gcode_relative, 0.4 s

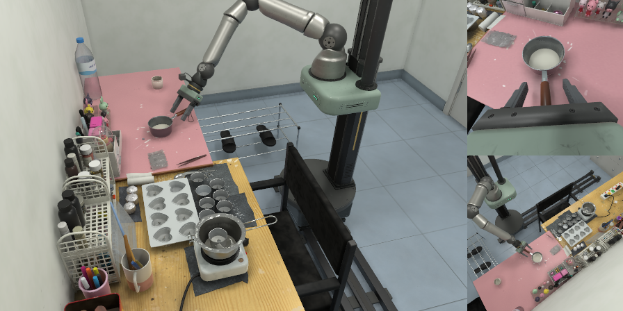R 708 -35 55, 64 30 -71, 43 -90 0, 72. Base. Camera 858 1484 1011, -20 -76 -62, -97 25 0

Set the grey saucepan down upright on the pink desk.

G91 G1 X-27.0 Y-13.2 Z67.0 A-0.1 B0.1 C-0.1 S108.1
